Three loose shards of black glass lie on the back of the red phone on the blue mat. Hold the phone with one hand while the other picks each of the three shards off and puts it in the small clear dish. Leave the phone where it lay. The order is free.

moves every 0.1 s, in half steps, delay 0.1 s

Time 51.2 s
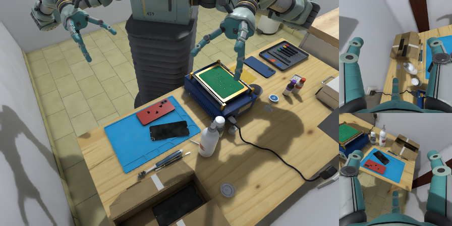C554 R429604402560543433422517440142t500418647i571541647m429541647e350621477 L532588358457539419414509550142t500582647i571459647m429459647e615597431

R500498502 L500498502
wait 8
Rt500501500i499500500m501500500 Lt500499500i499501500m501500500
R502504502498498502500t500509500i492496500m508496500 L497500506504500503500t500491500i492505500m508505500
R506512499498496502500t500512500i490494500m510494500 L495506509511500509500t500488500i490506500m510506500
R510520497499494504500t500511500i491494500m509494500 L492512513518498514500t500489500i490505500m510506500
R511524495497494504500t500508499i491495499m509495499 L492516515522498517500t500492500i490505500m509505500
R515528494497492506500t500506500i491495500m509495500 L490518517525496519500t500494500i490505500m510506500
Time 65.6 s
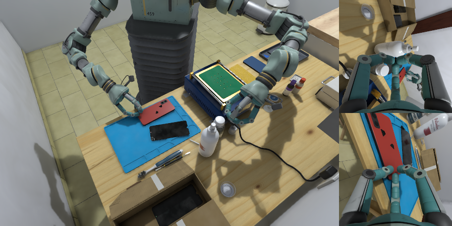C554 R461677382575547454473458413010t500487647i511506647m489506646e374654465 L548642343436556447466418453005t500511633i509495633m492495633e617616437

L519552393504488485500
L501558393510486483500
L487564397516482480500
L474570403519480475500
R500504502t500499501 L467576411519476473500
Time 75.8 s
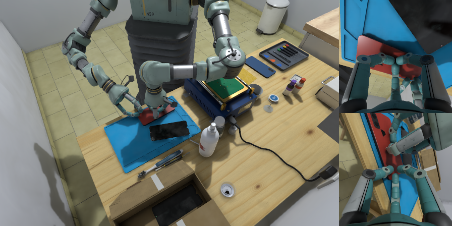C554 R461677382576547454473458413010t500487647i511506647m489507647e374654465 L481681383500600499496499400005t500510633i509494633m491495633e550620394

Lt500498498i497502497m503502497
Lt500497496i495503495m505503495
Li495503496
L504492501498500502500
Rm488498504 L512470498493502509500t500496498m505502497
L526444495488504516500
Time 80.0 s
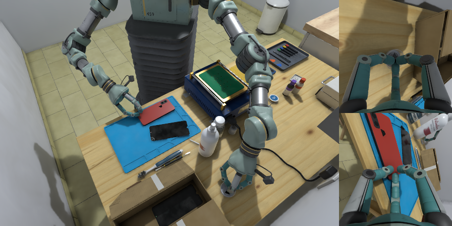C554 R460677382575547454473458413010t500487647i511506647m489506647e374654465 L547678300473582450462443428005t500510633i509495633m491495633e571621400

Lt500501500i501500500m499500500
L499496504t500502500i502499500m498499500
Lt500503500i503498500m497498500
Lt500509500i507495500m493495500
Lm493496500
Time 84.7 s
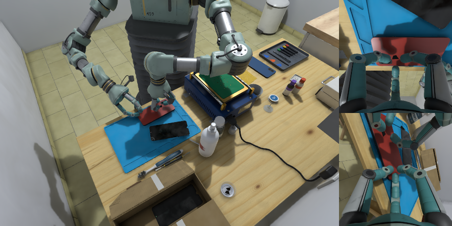C554 R460677382575547454473458413010t500487647i511506647m489506647e374654465 L484678391500600500455500411024t500520633i517490633m482490633e554616394

Rm489498502 L504508499
L506512501
L504510501
L502510502
L500510500
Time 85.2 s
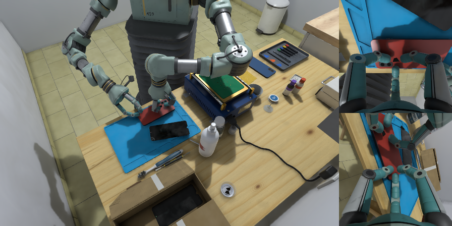C554 R461677382575547454473458413010t500487647i511506647m489506647e374654465 L485680391500600500455500411024t500520633i517490633m482490633e555617394

Rm489499503 L500510502502502500500
L500510502
L502498502500500500500
hold
hold
L500498500
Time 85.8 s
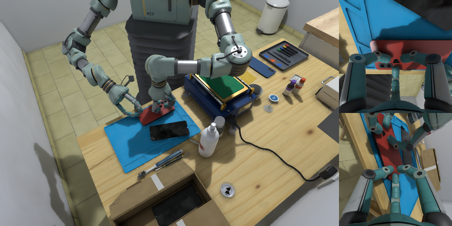C554 R461677382576547454473458413010t500487647i511506647m489507647e374654465 L485681391500600500455500411024t500520633i517490632m482490633e555618395

Lm501500500
Rm489498502
Lt500494500i496503500m505502500
Lt500495500
Rm489498503 Lt500495500m504503500
Lt500496500i496502500m504503500
Lt500496500i496502500m504503500
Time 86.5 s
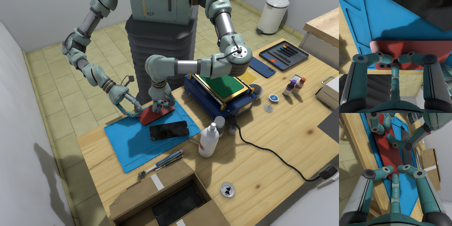C554 R461677382576547454473458413010t500487647i511506647m489507646e374654465 L485681391500600500455500411015t500515633i514492632m487492633e555618395

Lt500496500i496502500m504503500
Lt500495500i496502500m505502500
Lt500495500i496502500m505502500
Lt500500499i499501499m501501499
Rm489497503 Lt500498497i496503496m504503496
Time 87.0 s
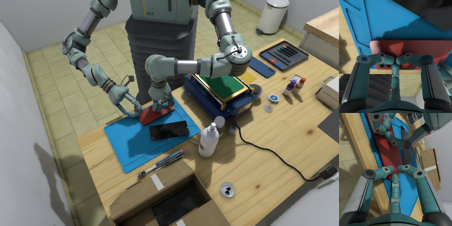C554 R461677382576547454473458413010t500487647i511506647m489507646e374654465 L485681391500600500455500411005t500510634i510494633m491495634e555617395

Lt500497496i495503495m505503495
Li495502496
L508486499497502504500
L517464494491502511500
L532438484484502520500t500497498
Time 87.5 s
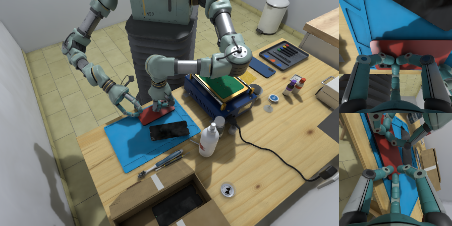C554 R461677382576547454473458413010t500487647i511506647m489507646e374654465 L485681391500600500455500411006t500510633i510494632m491495633e555617395

L549418476479504529500
L566410467476504531500
L576408462476504533500
L579410458476504531500
Rm489497503 L581416455476506531500
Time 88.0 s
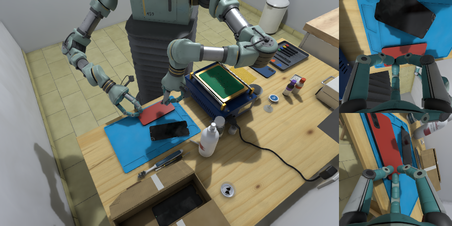C554 R461677382575547454473458413010t500487647i511506647m489507647e374654465 L496663384478596484455476414006t500510633i510494632m491495633e578611401

L583420451473506530500
L586426447473504530500
L588432445475504527500
L589438440475504527500
L591446436475504525500
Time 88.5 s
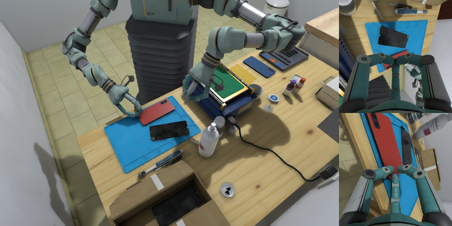C554 R461677382575547454473458413010t500487647i511506647m489507647e374654465 L515645372455583467461449423006t500510633i510494632m491495633e604608419

L592454432475504523500
L591462426476504519500
L589474420478502517500
L584488415481502512500
L579504409485500508500
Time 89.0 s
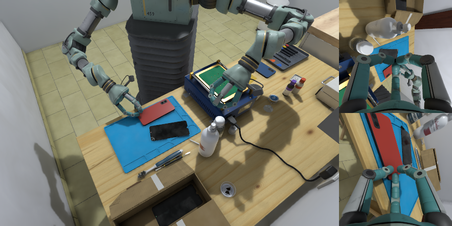C554 R461677382575547454473458413010t500487647i511506647m489507647e374654465 L536634355441567455469429436006t500510633i510494632m491495633e616607433

L569520405486500502500
L556536404490498497500
L542552404495496493500
L528562404498494488500
L513572408502492484500
